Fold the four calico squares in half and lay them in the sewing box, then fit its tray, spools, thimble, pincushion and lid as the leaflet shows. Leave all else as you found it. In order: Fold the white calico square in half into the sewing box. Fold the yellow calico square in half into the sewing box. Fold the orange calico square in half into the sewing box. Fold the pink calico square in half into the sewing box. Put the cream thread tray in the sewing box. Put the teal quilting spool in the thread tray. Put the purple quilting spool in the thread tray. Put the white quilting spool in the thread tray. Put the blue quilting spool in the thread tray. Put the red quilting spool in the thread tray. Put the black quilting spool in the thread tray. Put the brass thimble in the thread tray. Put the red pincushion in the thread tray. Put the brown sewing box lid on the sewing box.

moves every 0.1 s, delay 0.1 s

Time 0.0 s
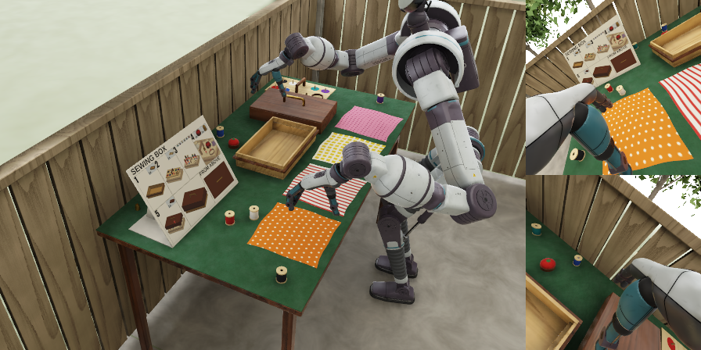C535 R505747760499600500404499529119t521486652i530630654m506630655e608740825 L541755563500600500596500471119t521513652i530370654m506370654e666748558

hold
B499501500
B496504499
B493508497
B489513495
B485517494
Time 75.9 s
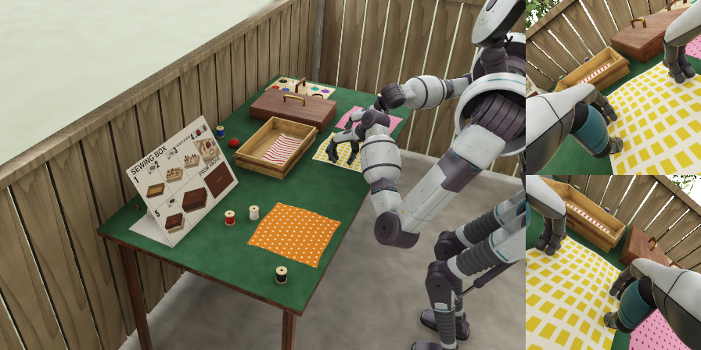C535 R605783721499600500411499546037t521529653i530587655m506587654e735735754 L583784678500600501589500455037t521471653i530413654m506413654e611778560

Rt500505500i500494500m500496500 Lt500495500i500504500m500505500
Rt500505500i500494500m500496500 Lt500495500i500504500m500505500
Rt500505500i500494500m500496501 L498504501t500495500i500504500m500505500
R500504500t500505500i500493500m500496501 Lt500499500i500504500m500505500
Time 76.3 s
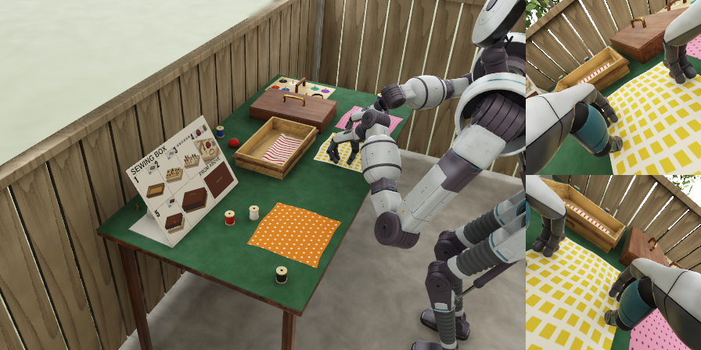C535 R605783721499600501411499546028t521534653i530584655m506582654e735736754 L583784678501600501589500454030t521469654i530418654m506419655e611778560

Rt500505500i500492499m500495500 Li500504500m500505500
Rt500505500i500491499m500494500 L499503500t500499499i500504500m500505500
Rt500505500i500491499m500494500 L499503500i500504500m500505500
Rt500505500i500493500m500494500 Li500505500m500505500
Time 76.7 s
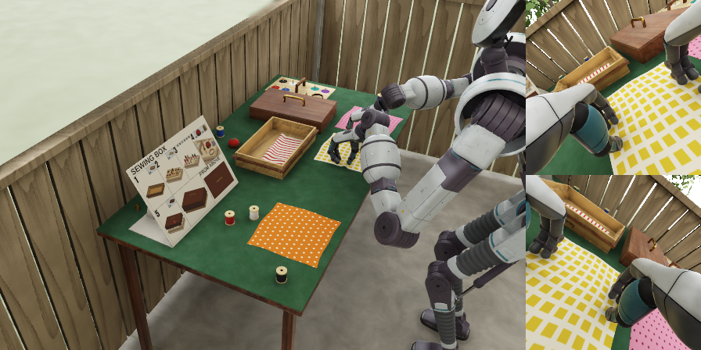C535 R604783721499600501411499546016t521540654i530577655m506576655e735736754 L583784678501600501589499455024t521469654i530423654m506426655e611778561

Rt500506499i500493499m500494499 Li500505500m500506500
Rt500507499i500492499m500494499 L500504500i500505500m500506500
Rt500506500i500497499m500495500 Li500506500m500506500
Rm500495500 L501504500499500499500i500501499m500506499
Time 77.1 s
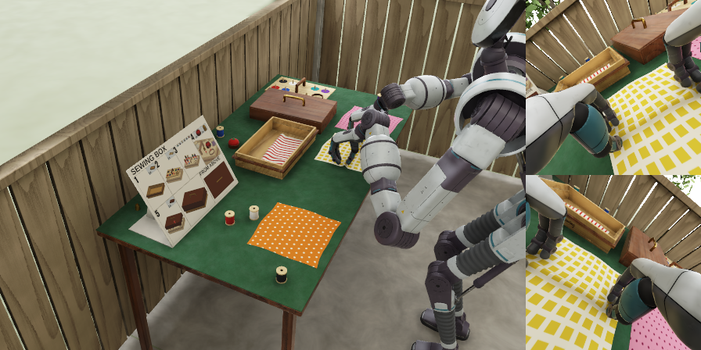C535 R604783721499600501411499546004t521545653i530571655m506568654e735736754 L582784678500600501589501455018t521468653i530427655m506433655e611778560

Rt500505500m500495500 Lt500496500i500504499m500502499
R500503500t500506500m500495500 Lt501489498i500509497m501503498
Rt500506500m500497500 L500504500t501483496i500513496m501504498
R500504501t501508498i500495499m500498499 Lt501483496i499513496m500505498
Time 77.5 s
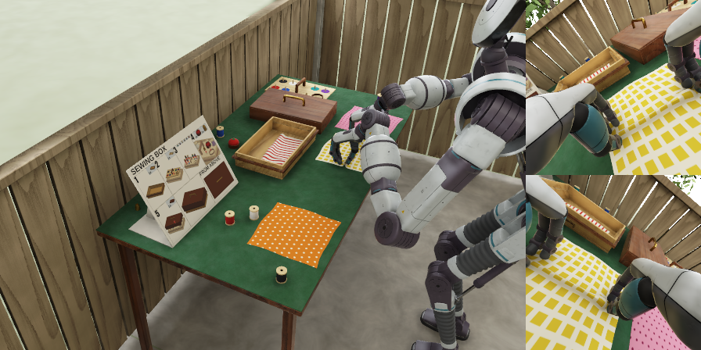C535 R605783721500600500411499546000t521550654i530571655m506562655e735736754 L582784678500600501589500455010t522464653i530430655m506437654e611778560

R500504501t502515494i500489497m500496497
Rt502521492i499486496m500493497 L500503500t501489498m500504499
Ri499489496 Lt501488497i500508497m501505498
L499504499i500509497m501506498
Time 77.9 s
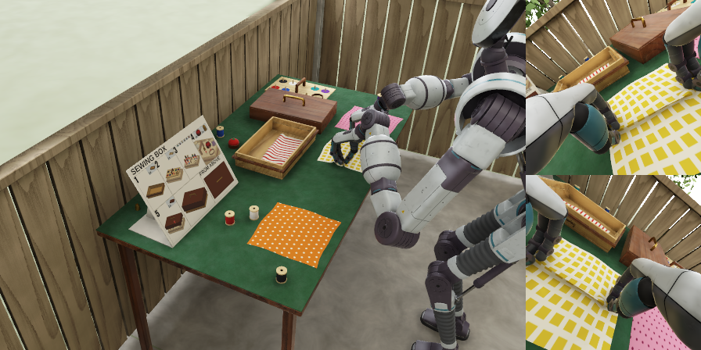C535 R605783721500600500411500546000t522555653i530566654m505560654e735736754 L583785678500600501589500455000t522457652i529437653m506440653e612778561

Lt501487496i500510497
R500504501
Rm501496497 Lt501486496
Li499510496
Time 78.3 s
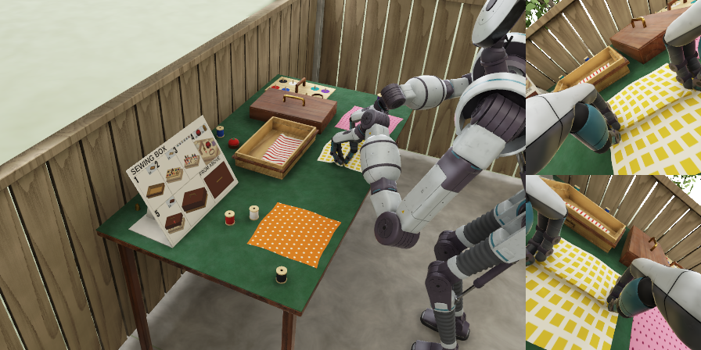C535 R605783721499600500411499546000t521555653i529566654m505559654e735736754 L582785678501600501589500455000t522457652i530438654m506441654e611778560

Lt501485496
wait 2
R499502501 L500502500
R499499501 L499499501i500511496
R499493501 L498494501
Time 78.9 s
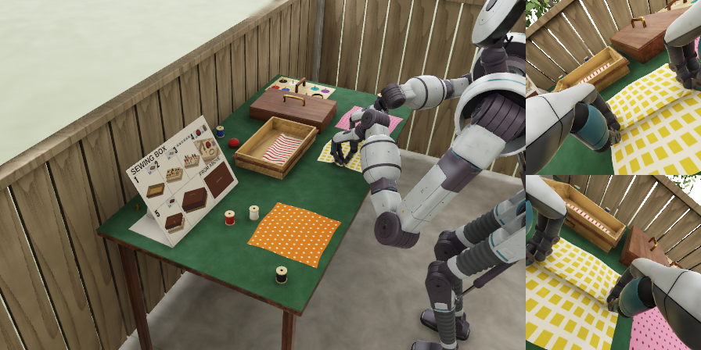C535 R605783721500600500411500546000t521555653i529566654m505559654e735736754 L583784678501600501589500455000t522457652i529438654m506441654e611778561

R499488501 L498489501499500501500
R499485500 L498484501t501484495
R499484500499499499500 L498483501
R498483501 L497482501
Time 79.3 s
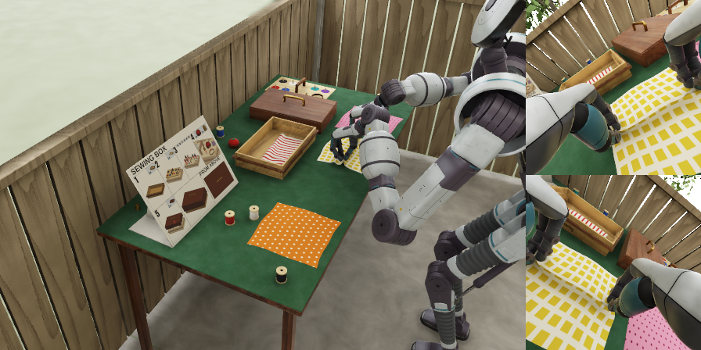C535 R604778721500600500411500545000t521555653i529567654m505559654e734734755 L582779678500600500589500455000t522457653i530439654m506441654e610777563

R497482501 L496483501499499500500
R496483501t501497500i501500500m500504501 L495483501
R495483501m500505501 L495483501e490494508
R494483500t501502499i500498499m501503500 L495482501
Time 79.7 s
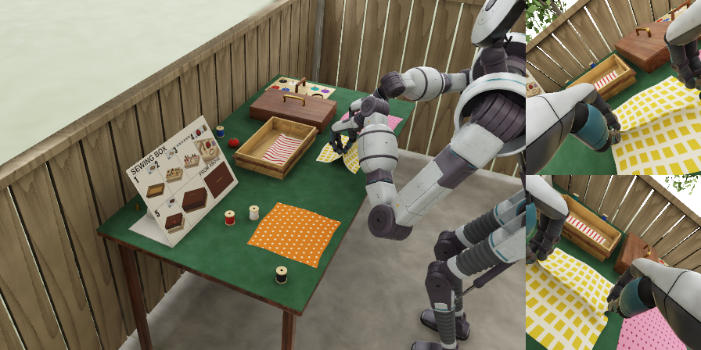C535 R603770721500600500411500545000t521553653i530567655m505561654e732733756 L580771679500600499589500455000t522457653i530439654m506441654e607775567

R494483500t501507498i499495498m501499499 L494483500
R494485501t501504499i499497499m500499499 L495486500
R494488500t501502500i500498500 L495488501
R496492500m499500500 L496492501
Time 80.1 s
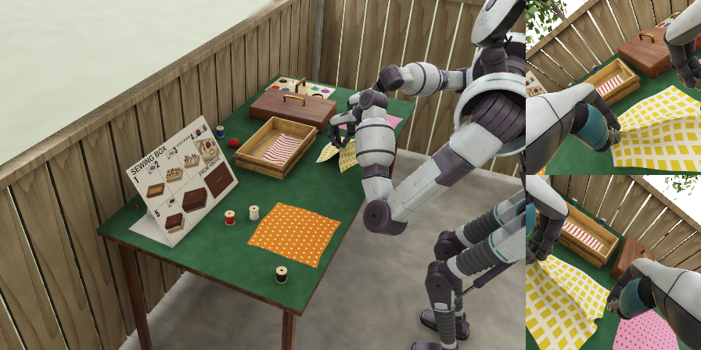C535 R600763721500600500411500545000t521553653i530567655m506563654e728732757 L578764679500600499589500455000t522457653i530439654m506441654e603773571

R497495500t501502499m501500500 L497495500
Rt501501499i500499499m501500500
hold
Rt501503499i500498499
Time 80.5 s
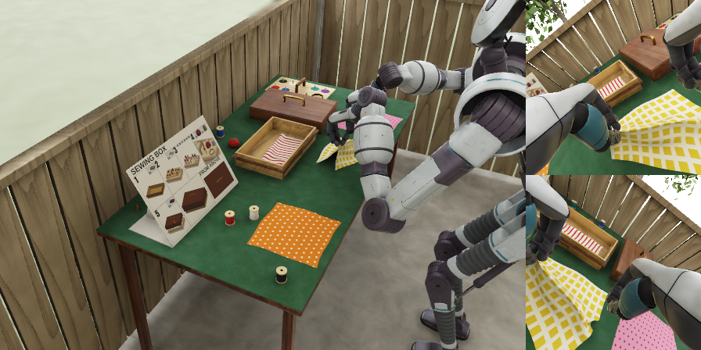C535 R599761721500600500411501545000t521552653i530567655m506563654e725732757 L577763679500600499589500455000t522457653i530439654m506441654e602772572

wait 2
Rt500497500i499502500m499505500
Rt500488500i500510500m499514501
Rt500481501i500515501m500515500
Ri500513500m500514500
Rt500491500
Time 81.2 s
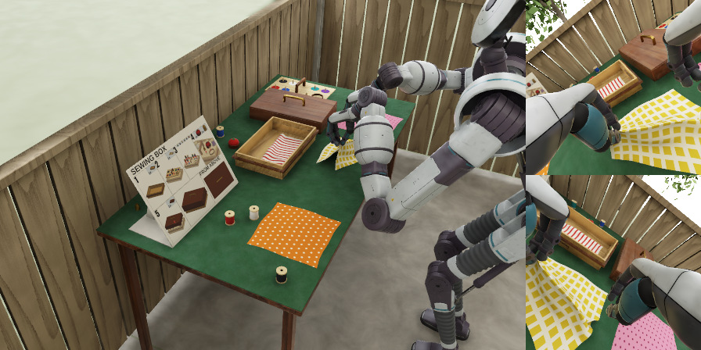C535 R599761721500600500411500545013t521542653i530576655m506576654e726732757 L577763679500600499589500455000t522457653i530439654m506441654e602772572

hold
hold
hold
R501501499500501500500t500496500i500504500m500504500
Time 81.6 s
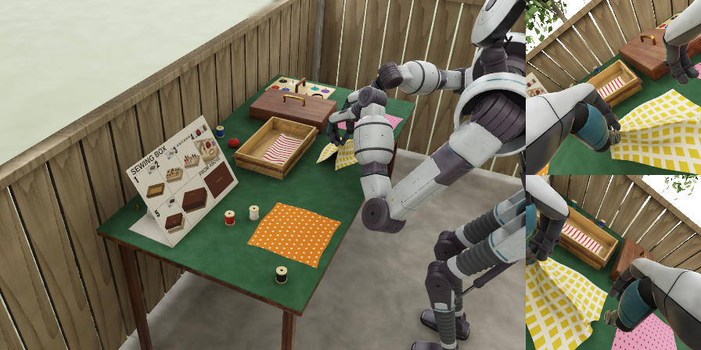C535 R599761721500600500411501545029t521533653i530583654m506583654e726732757 L577763679500600499589500455000t522457653i530439654m506441654e602772572

R502503496499501501500t500492500i500507500m500507500
R503505493498501501500t500490500i500510500m500510500
R504507491498501501500t500492500
R504509490498501502500
